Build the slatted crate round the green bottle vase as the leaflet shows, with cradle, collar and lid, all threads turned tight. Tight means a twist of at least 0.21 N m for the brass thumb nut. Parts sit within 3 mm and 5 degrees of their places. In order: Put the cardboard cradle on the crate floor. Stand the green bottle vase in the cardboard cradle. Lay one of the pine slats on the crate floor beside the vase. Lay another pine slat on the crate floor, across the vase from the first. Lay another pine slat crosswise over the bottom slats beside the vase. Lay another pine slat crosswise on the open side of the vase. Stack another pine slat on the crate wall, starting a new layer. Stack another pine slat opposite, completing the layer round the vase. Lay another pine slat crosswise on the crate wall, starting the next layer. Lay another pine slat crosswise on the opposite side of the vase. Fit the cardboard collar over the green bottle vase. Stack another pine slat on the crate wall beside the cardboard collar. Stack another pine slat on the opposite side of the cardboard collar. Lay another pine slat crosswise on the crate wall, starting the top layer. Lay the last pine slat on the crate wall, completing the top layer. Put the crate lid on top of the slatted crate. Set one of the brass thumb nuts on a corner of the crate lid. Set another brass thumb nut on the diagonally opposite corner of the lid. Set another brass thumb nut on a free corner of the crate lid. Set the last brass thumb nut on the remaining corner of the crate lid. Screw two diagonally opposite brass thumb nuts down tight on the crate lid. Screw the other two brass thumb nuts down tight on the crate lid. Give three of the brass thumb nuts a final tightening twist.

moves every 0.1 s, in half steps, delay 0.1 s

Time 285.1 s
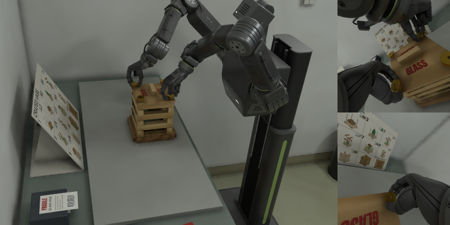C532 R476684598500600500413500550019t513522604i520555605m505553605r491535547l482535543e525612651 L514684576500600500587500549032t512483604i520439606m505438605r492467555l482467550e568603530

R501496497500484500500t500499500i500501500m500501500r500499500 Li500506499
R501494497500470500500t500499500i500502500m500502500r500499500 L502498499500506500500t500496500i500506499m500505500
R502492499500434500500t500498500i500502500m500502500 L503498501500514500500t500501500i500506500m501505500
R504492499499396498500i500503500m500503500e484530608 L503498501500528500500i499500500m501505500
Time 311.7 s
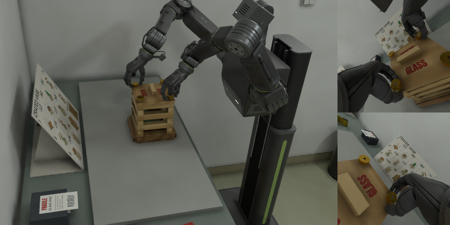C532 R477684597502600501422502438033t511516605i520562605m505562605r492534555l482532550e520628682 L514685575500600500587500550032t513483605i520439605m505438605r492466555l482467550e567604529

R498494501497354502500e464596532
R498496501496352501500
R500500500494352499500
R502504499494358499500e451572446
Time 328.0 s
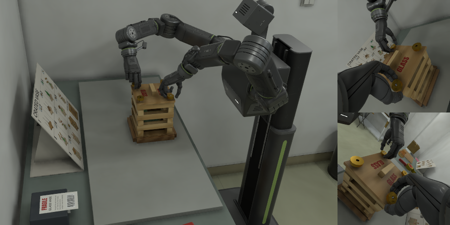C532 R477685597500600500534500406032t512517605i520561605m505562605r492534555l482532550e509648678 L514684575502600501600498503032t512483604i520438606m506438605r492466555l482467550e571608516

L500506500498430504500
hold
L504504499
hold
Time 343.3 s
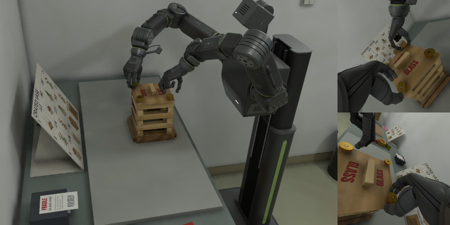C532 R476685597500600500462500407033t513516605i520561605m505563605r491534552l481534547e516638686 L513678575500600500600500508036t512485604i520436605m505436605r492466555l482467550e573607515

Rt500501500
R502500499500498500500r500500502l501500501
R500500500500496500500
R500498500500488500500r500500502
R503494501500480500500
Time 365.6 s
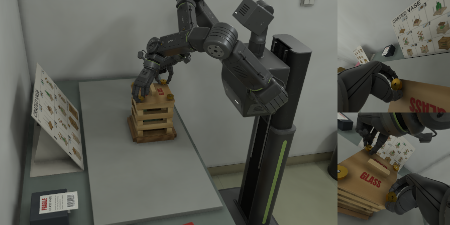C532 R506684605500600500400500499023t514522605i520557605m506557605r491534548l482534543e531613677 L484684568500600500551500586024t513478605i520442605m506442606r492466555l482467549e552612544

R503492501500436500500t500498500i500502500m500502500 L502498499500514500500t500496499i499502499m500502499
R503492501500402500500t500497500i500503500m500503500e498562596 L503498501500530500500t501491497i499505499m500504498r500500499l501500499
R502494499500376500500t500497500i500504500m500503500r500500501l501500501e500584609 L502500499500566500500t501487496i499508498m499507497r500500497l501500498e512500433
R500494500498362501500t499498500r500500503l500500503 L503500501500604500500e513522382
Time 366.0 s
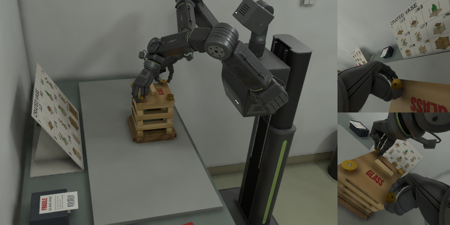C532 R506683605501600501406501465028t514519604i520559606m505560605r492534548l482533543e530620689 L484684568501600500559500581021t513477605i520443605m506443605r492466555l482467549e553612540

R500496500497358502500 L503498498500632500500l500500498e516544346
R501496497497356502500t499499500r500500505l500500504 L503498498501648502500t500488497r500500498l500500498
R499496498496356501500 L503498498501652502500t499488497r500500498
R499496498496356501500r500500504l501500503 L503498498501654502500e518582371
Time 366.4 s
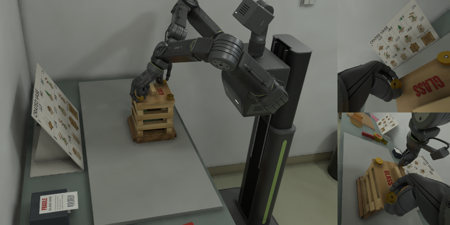C532 R506683605500600502456502410032t513517604i520562605m505561605r492534552l482533547e528634699 L484684568501600499597499525020t514476604i520444605m504444605r492466552l482467546e556619517

R500496500494356499500r500500502 L503498498502654503500r500500498l500499498
R502498499494354499500 L503498498504654502500
R503500498495354496500r500500501e435538430 L501498497504654502500
R503502498495360496500 L501498497504656502500m501507498r500499498l500499498
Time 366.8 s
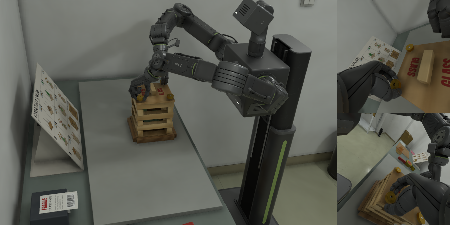C532 R505683606499600502531502405032t513517604i520562605m505561605r492534555l482533550e519643695 L484684568501600498584498446020t512476604i520444605m504443605r492467549l482466544e556635502

R503502498498396497500 L501498497506656501500e438598519
R503504498 L502498499506650501500
R504504499499474498500 L504498502506612501500
Lt498489496r500499499
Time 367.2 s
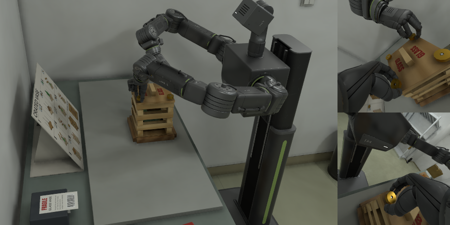C532 R505683605500600500575500434032t513517604i520562605m505561605r492534556l482533550e514645687 L484684568500600498519499402020t514476605i520443605m505443605r492466548l482465543e547648506

hold
hold
R503498501 L504498502499504498500
hold
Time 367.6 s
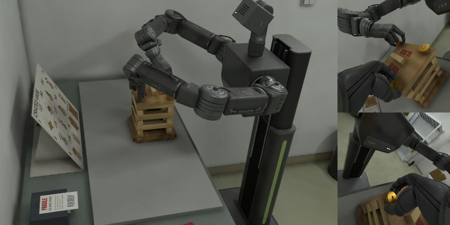C532 R506684605500600500576500435032t513517604i520562605m505561605r492534556l482533550e514646686 L484684568499600500500500400020t512477604i520445605m505444605r492465547l482465543e545650507

hold
hold
Rt500503500i500497500m500497500 L503498501500496500500t500490498i500503500m500504499r500499500
R502500499500502500500t500505500i500494500m500495500 L503496501500492500500t500497500i500501500m500501500
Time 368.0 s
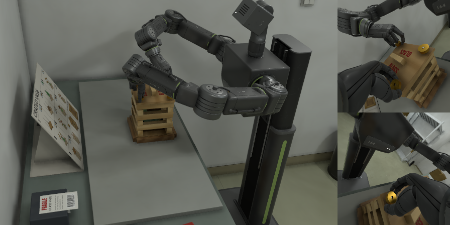C532 R506684605500600500576500435031t513518604i520561605m505561605r492534556l482533550e514646686 L484684568500600500500500400020t512477604i520445605m505444605r492465547l482465543e545650508

R502500499500504500500m500495500 L503494501500484500500t500501500i500499500m500499500r500501500
R503500501500506500500t500504500i500494500m500495500 L503492501500470500500t500501500i500499500m500499500r500501500e517482486
R503498501500514500500t500499500i500494500m500495500 L502492499500434500500t500501500i500498500m500498500e536462471
R503498501500528500500t500504499i499497499m500498499 L502492499500396500500t500502500i500497500m500497500
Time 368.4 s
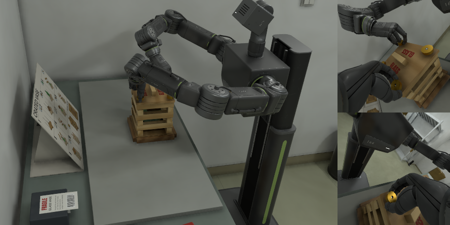C532 R506684605500600500574500433023t513521605i521556606m505556606r492534556l482533550e514646687 L484683568500600500515500401024t512479605i520443605m505442605r492465547l482465543e547647506

R503500501501564502500t501509498i499496498m500497498r500500498l500500499 L504494499500366500500t500503500i500496500m500497500
R501500502501598502500t501514496i499495498m500495497l500500498e542482558 L506494501501352502500
R501500502501624502500t501513497r500500497 L504496502502348503500r500500502l500500501
R503498501498636501500i499494499m499494498l501500498 L504496502502348503500r500501503l501503503e539364571
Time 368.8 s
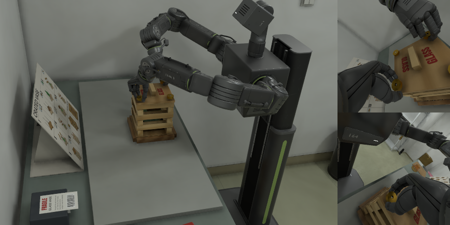C532 R506684605499600502540502408021t513523604i521555605m506556605r492534553l482533548e519643694 L484683568502600498578498437030t512482605i520439605m505439605r492465547l482465543e556632503

R503498501497642499500m499493498r500500498l501500498 L503498501502346503500t501501500r500501506l500501503
R503498501496642501500r500500498e556432522 L501496497501346504500l501502503
R502498499496642501500r500500498l500500498 L498496497498344504500e486428631
R502498499498642501500 L498496497496344505500r500500502l501501502e467460632
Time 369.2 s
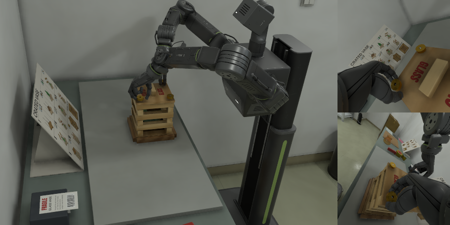C532 R506684605501600502465502406020t513523604i520555606m505556605r492534551l483533546e528634699 L485683568502600501599498513031t513483605i520439605m505439605r492466553l482467547e558615519

R502498499498644501500t502511497r500500498l500500498 L499498498495342503500i500499500e460480639
R502500499499646503500 L502502499495350503500
R502498499501646504500 L506504501495390503500r500500501l500500501e468504605
R502498499501638504500r500501498l500501499 L507504503497436502500l500500501
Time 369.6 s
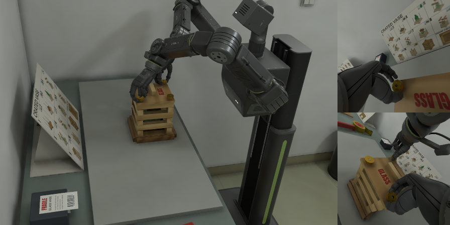C532 R506684605502600500410502457020t513523604i520555606m505556605r492534549l482533544e531619688 L484683568501600501561499580031t513483605i520438605m505439605r492466554l483468548e552613538

R502498499502602506500 L506504501l500500501
R502498499502560506500 Ll500500501
R503498501502526503500
hold
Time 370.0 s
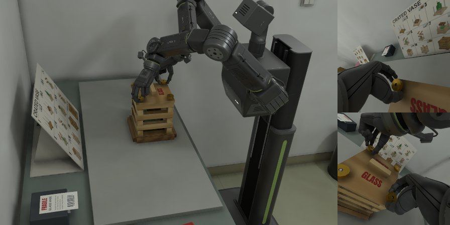C532 R506684605500600500400500499020t513523604i520555606m505556605r492535548l482534543e531612676 L484684568500600500551500586031t513483605i520438605m505439605r492466555l482468549e551614542

Ll500499501
hold
hold
hold
R503500501500498500500t500506499i499497499m500497499 Lt500495500i500505500m500505500
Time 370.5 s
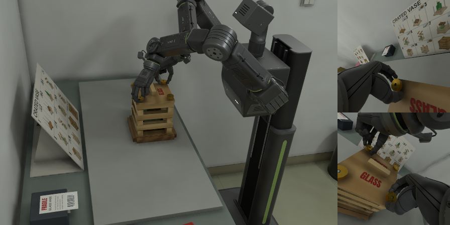C532 R506684605500600500400500500020t513523604i520555606m505556605r492535548l482534543e531611676 L484684568500600500551500586031t513483605i520438605m505439605r492466555l482467550e551614542

R503498501500494500500t499500500i500499500m500499500 L502498499500502500500
R503496501500484500500t500499500i500501500m500501500 L502498499500504500500t500495500i500505500m500505500
R502494499500470500500t500499500i500502500m500502500 L502498499500506500500t500495500i500505500m500505500
R502492499500436500500t500498500i500502500m500502500e498536564 L503498501500514500500t500501500i499500500m500505500
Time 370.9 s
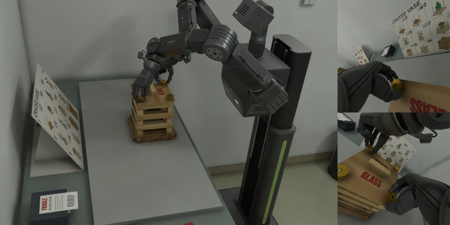C532 R506684605500600500400500493024t513521604i521557606m505557605r492535548l482534543e531613678 L484684568500600500552500585022t513479605i520443605m505444606r492466555l482467550e552614542

R502492499500402500500t500497500i500503500m500503500e498560596 L503498501500530500500t500496499i499501500m500502499
R503494501500376500500t500496500i500504500m500503500e496582612 L503500501500566500500t500491498i499504499m500503498r500500499l500500498
R501496502498364501500t500498500i500504500r500500501l500500501 L503500501500604500500t500490498r500500497e521510396
R501496502496358501500m500502500r500498502l500500503 L503500501500632500500
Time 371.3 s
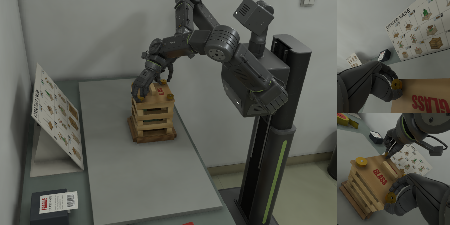C532 R506683605501600502420502440031t513517604i521561606m505560605r492535548l482534543e531623692 L484684568501600500574500568021t512477605i520443606m505444605r492466554l482467549e554613535

R500498500496356501500r500499505l500499502 L503498498501648502500t501491497i499506498m500505498l501500498
R499498498496356501500l500499505 L503498498501652502500t502490497m500506497r500500498
R497498499496356501500 L504498499501654502500t502489497i499507498m500507497r500500498l501500498
R500496500494356499500t499500500r500500502e446564474 L504498499501654502500r499500498l500500498
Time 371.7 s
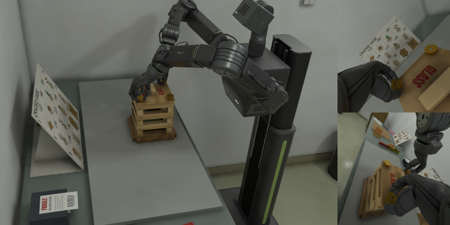C532 R506683605500600503483503401032t513517604i521562606m505562605r492533553l482533548e526637699 L484684568501600499600499494021t512477604i520443605m505444605r492466551l483467547e557621513

R502496499494354499500r500500502 L504498499501654502500r499500498l500500498
R504498499496354498500 L503498498504654502500m500507498r500500498l500500498
R506500498496360498500r500500501l501500501e436530418 L502498499504656502500
R506504498498396497500r500500501 L503498498506656501500e436600517
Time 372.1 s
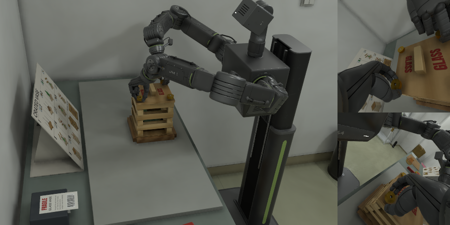C532 R505683605499600501556502417032t512517604i521562606m505562605r492533554l482533550e517644691 L484684568501600498564498423020t512477604i520443605m505444605r492467549l482467544e554639501

R504506499498438497500 L504498499506650501500
R504504499 L506498501506612501500m500506498r499499499l500499499
hold
hold
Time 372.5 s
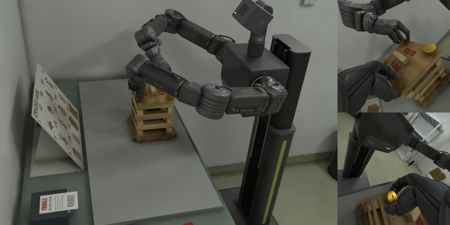C532 R505684605500600500576500435032t512517604i521562606m505562605r492533555l482533550e514645686 L484684568500600500504500400020t513477604i520443605m505444605r492466548l482466543e546649507

L507498500500510500500
Lt501489497r500499499l500499499
hold
hold
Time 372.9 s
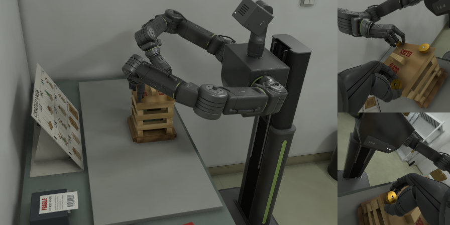C532 R505684605500600500576500435032t512517604i521562606m505562605r492533555l482533550e514645686 L484684568500600501499501400020t512477604i520443605m505444605r491465547l482465543e545650508

hold
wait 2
R505498497
hold
hold
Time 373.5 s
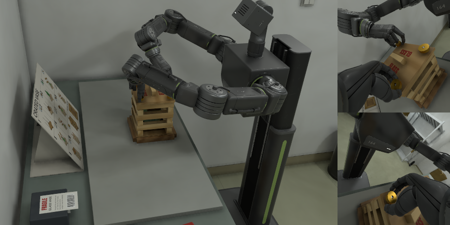C532 R506684605500600500576500435032t512517604i521562606m505562605r492533555l482533550e514645686 L484684568500600501499501400020t512477604i520443605m505444605r491465547l482465543e545650508

R504498499
hold
hold
L504498499500500500500
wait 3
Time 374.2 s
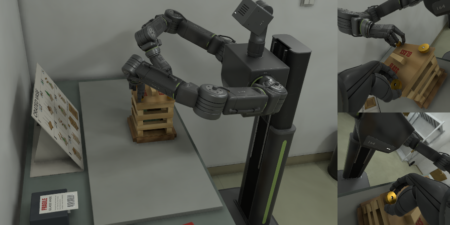C532 R506684605500600500576500435032t512517604i521562606m505562605r492533555l482533550e514645686 L484684568500600501499501400020t512477604i520443605m505444605r491465547l482465543e545650508

R503498501500502500500t500505500i499494500m500495500 L504498499498496501500t502493499i500504499m500504499r500499500
R503498501500504500500i499493500 L503498501498492501500t500499500i500501500m500501500r500499500
Rt500505500i500493500m500495500 L503494501498482501500t500501500i500499500m500499500r500501500
R504498499500506500500t500499500i500493500m500495500 L504492499498468501500t500501500i500498500m500498500r500501500
R504498499500514500500t500499500i500498499m500495500 L504492499498432501500t500502500i500498500m500498500
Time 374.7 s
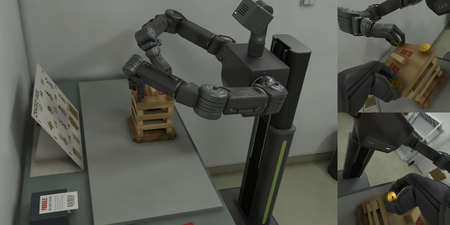C532 R506684605500600500575500434023t512520605i520556606m505557605r492533555l482533550e514645686 L484684568500600501504501400023t511479605i520442605m505443606r492465547l482465542e546649507

R502498499500528500500t501503500i500497499m500499500 L504492499498396501500t500502500i500497500m500497500e552444462
R501500502500564500500t501509498i499496498m500499498l500500499 L503494501500366500500t500503500m500497500e563412471
R501500502500598500500t502514497i499493499m500497498r500500498l500500498 L504494502501352502500t501503500m500497500r500500502l500502502
R501500502498624501500t502515496i499492498m500494497e556472568 L504496502504348502500i500499500r500501505l500502505
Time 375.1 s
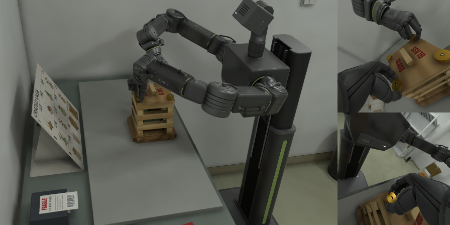C532 R506684605500600501561501421021t512521605i520554605m505556605r492533555l482533550e517644692 L484683567501600498555498416029t511481604i520439605m505440606r492465547l482465542e554638502

R503498501498636501500t502513497m500494498r500500497l500500498 L504496502502348503500r500501504l500501503
R503498501498642501500l500500498 L503496501502346503500
R503498501498644501500r500500498e558430521 L499496498501344504500r500499503l500500502e503396624
R503498501498644501500i498492498r500500498l501500498 L499496498499344506500r500500504e485428629
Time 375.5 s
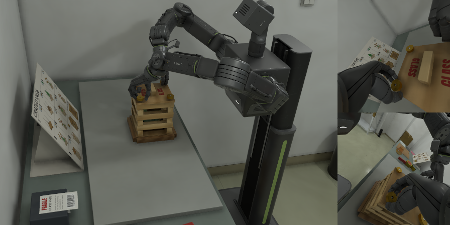C532 R506684605500600502493502400020t512522604i521554606m505556605r492533552l482533547e526637699 L485683568503600500598498483031t512483604i520439605m505439606r492466551l481467546e558619514

R503498501497642502500 L498496497496344505500l500500502
R503498501497644502500r500500498l500500498 L501498497495344503500l501500502
R503498501498644504500e517398408 L502500499495350503500r500500501e459492642
R503498501501646504500 L504502502495390503500
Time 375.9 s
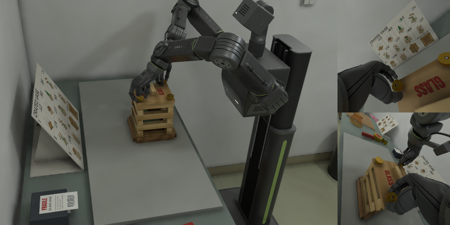C532 R506684605502600501426502433020t511523604i521554606m505556605r492533550l482533545e531623693 L484683568501600501579498561031t512483604i520439605m505439606r492466555l482467549e554614534

R503498501501638504500t504512497m500493498r500501499l500501499e510406367 L504504502497434502500
R504498499501602504500
R503498498502560503500
Rt502512497i498491497r499501499l500501499
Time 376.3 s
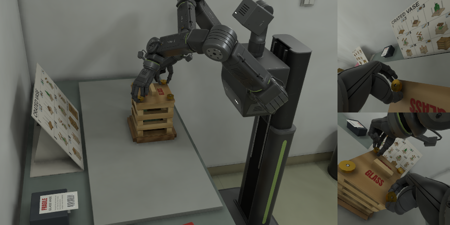C532 R506684605501600499400501494020t512523604i521554606m506556605r492534549l482534544e533611677 L484684568500600500551500586031t512483604i520439605m505439606r492466556l482467549e551614542

hold
hold
hold
Rr500501499
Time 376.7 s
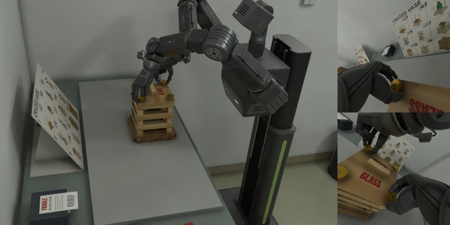C532 R506684605500600500400500501020t512522604i521554606m506556605r491535548l482535543e533610675 L484684568500600500550500587031t512483604i520439605m505439606r492466556l482467549e551614542

hold
L503498498
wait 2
R503500501500498500500t501506499i499496499m500496499 L505500497500502500500t500495500i500505500m501506500
R503498501500494500500t501500500i500500501m500499500 L505500497500504500500
R503496501500484500500t500499500i500501500m500501500 L503498498500506500500t500495500i500505500m500506500
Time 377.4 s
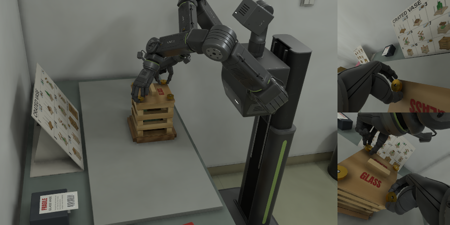C532 R506684605500600500400500500021t512522605i521554606m506556605r491535547l482535543e533610675 L484684568500600500551500586027t512481605i520441605m505441606r492466556l482467549e551614542

R504494499500470500500t500499500i500501500m500502500 L503498498500508500500t500501500i500505500m500506500
R503492498500436500500t500498500i500502499m500502500 L502498499500514500500t500501500i500505500m500506500
R503492498500402500500t500497500i500502500m500503500e495562595 L503500501500528500500t500498499i500501499m500501499e510494483
R503494501498376501500t500496500i499507500m500504500r500500502l500499502e495584613 L503500501500566500500t501491498i500501499m500502498r500500499
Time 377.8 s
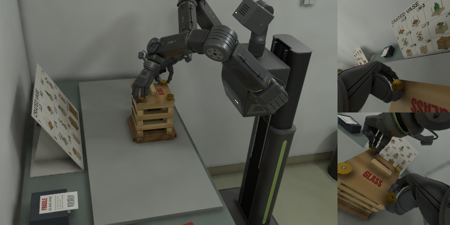C532 R506683605501600501402501480025t512520605i521557606m506558606r491535547l482535543e532615683 L484684567500600500555500583022t512481605i520446606m506447606r492466556l482467549e552613540

R502496503498364501500i499505500r500499503l500498503 L504500502500604500500t501486497i499503499m500503498r500500498l500500498e522510398
R501496502497358502500t500499500i499503499r500497504l500498505 L503498501501634502500t501485497i499506499m500505498r500500497
R499498498497356502500r500499505 L503498498501648502500t501488497i499507498m500507497
R496498498496356501500l501500503 L503498498501652502500i499508498r500500498l501500498
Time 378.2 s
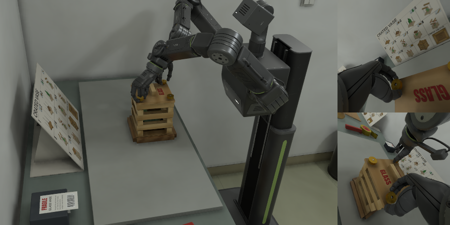C532 R506683605501600502440502420032t512517605i520562605m506562606r492533551l482533547e530629698 L484684568501600500590499544020t512477604i520444606m505446605r492466553l482467548e556616523

R497498499496356501500r500501503 L504498499501654502500r500500498
R499496503494356499500r500500502l501500501 L504498499501654502500r500500498l500500498
R503496501496356498500l500500501e438554453 L504498499503654501500
R504498499495354496500r500500501 L503498498504654502500r500500498l500500498
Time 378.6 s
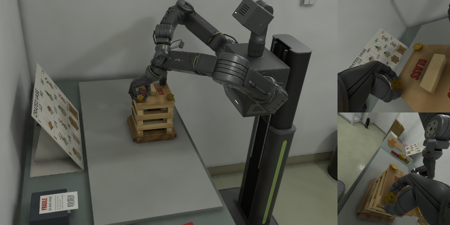C532 R505683605499600502512502401032t512517605i520562605m506562606r492534555l482533549e522641697 L484684568501600498593498464020t512477604i520444605m506445605r492467551l482467546e557630505

R506500498495360496500e436528418 L504498499506654501500e450620481
R506504498496396498500 L504498499506656501500e436600517
R506504498498438497500 L504498499504650499500r500499498l500499499
R506504498 L506498501504612499500e445548550
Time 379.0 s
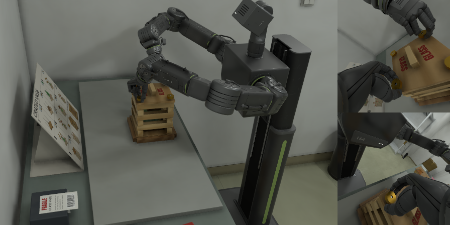C532 R505683605499600500571500430032t512517605i520562605m506562606r492534555l482533550e515644687 L484684567500600498537498407020t513477604i520444606m506446605r492467549l482467544e549646504

L507498500504566499500
hold
L507498500502510499500
Lr499499499l500499499
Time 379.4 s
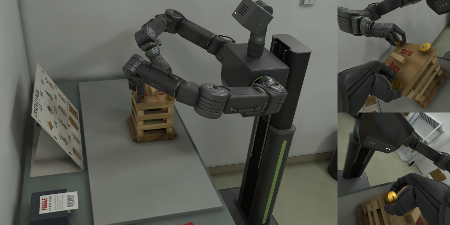C532 R506684605500600500576500435032t512517605i520562605m506562606r492534555l482533550e514645686 L484684568500600500500500400020t512477604i520444606m506446605r492466548l482466543e545649508

hold
hold
L504498499500500500500
hold
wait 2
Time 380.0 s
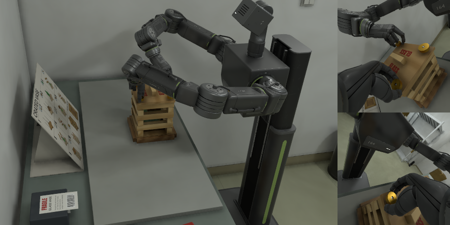C532 R506684605500600500576500435032t512517605i520562605m506562606r492534555l482533550e514645686 L484684568500600501499501400020t512477604i520444605m506446605r491465547l482465543e545649508

R502498499501502502500t500502500i500499500m500497500 L504498499500496500500t501491498i499507498m499506498r500499500
R502498499501504502500t500506500i500495500m500494500 L504498499500492500500t501496499i500503499m500503499
L504494499500484500500t500501500i500499500m500499500r500501500
R502500499500506500500t500505500i500495500m500494499 L504492499500470500500t500501500r500501500
R504500499500514500500t500500499i500495500m500494500 L504490499497432499500t500501500i500498500m500498500
